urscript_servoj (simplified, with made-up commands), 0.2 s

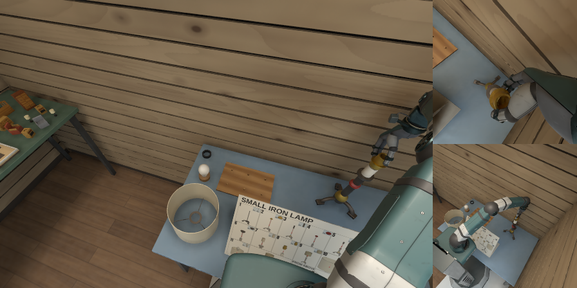R joints 23 48 65 67 -24, 594 -229 1095, -60 -1 -80, 80 1 -60, 48, tips 15 15 124, 24 77 125, 7 79 126. Torso joints 742. Base. Camera 12 197 1693, 60 20 -78, 32 -95 0
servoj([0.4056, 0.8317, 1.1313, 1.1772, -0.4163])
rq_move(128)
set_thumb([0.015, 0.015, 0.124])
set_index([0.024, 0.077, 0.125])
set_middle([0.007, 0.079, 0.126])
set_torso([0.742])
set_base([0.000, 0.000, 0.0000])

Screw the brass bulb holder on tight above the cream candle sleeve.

servoj([0.4366, 0.8185, 1.1553, 1.1666, 0.0321])
rq_move(169)
set_thumb([0.016, 0.028, 0.123])
set_index([0.023, 0.070, 0.124])
set_middle([0.007, 0.069, 0.124])
set_base([0.000, 0.000, 0.0001])
